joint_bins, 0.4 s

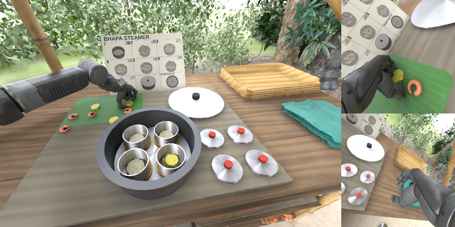R joints 130 65 -69 106 -90 104 -140, 455 -325 242, -1 0 -100, 100 0 -1, 33, tips 15 23 124, 23 71 125, 7 71 125, -10 40 66, -21 39 59. L joints 115 40 -104 69 96 -51 7, 699 239 15, 0 0 -100, -93 38 0, 29, tips 16 -16 107, 16 -78 108, 6 -44 74, -10 -40 66, -21 -39 59. Torso joints 154. Base. Camera 191 5 382, 77 6 -63, 6 -100 -1

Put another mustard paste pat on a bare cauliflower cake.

128 128 128 128 128 128 128 88 128 128 128 128 128 128 128 128 128 128 128 128 128 128 128 128 128 128 128 128 128 128 51 128 123 127 129 134 128 128 128 128 128 128 128 128 128 128 128 128 128 128
